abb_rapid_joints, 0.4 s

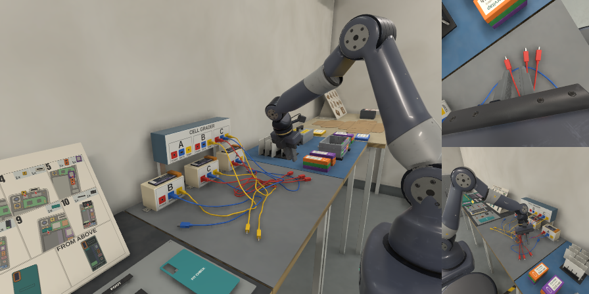R joints 19 36 83 -28 62 102, 479 -242 91, -11 -41 -91, -96 29 -1, 17. Torso joints 417. Base. Camera 141 654 410, 59 -76 -28, -80 -60 -4
MoveAbsJ [18.9,36.0,83.3,-28.4,62.0,101.8], vmax, fine, tool0;
g_MoveTo 16.8;
Set_torso [417.4];
Set_base [0.0,0.0,0.0];

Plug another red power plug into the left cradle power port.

MoveAbsJ [22.3,38.9,85.8,-29.1,59.8,109.8], vmax, fine, tool0;
Set_base [0.2,0.0,0.0];
